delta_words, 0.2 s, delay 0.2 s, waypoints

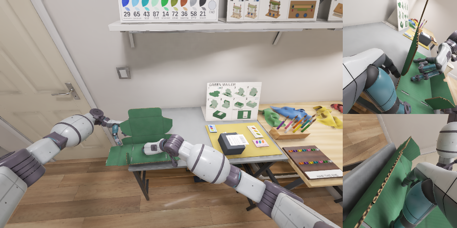R -120 705 449, -10 79 61, -99 -3 -12, 81, tips 21 -13 152, 23 123 155, 9 54 93. L -289 669 490, 46 56 -69, -80 -8 -60, 49, tips 22 -9 153, 23 -101 155, 9 -55 93. Base. Camera 1523, 0 67 74, 100 0 0

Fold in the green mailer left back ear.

R right 3 down 16 away 1 tipnear 1 cw 1 tipright 2 close 15t512503501i504490502m500500500 L left 16 down 17 away 18 tipnear 1 ccw 5 tipleft 3 close 1t500498500i499496499m500500500 B500500500
